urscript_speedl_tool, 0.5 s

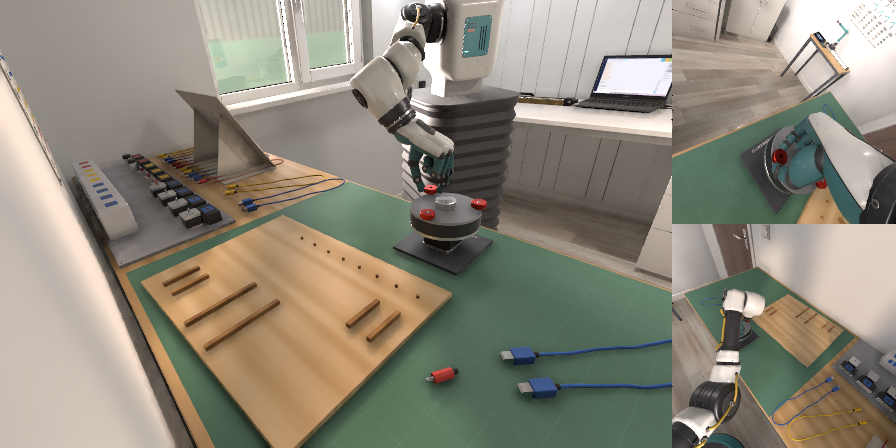R 166 278 636, 0 100 0, 94 0 -34, 11, tips 14 28 124, 15 63 126, 7 45 63, -10 43 56, -22 41 51. Base. Camera 387, -4 48 88, 100 9 0

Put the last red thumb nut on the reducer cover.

speedl(in_tool([0.001, -0.001, -0.001, 0.01, 0.00, 1.64]), a=5)
rq_move(255)
set_thumb([0.001, 0.005, 0.000])
set_index([0.000, -0.002, 0.000])
set_middle([0.000, 0.000, 0.000])
set_ring([0.000, 0.000, 0.000])
set_little([0.000, 0.000, 0.000])
set_base([0.000, 0.000, 0.000])
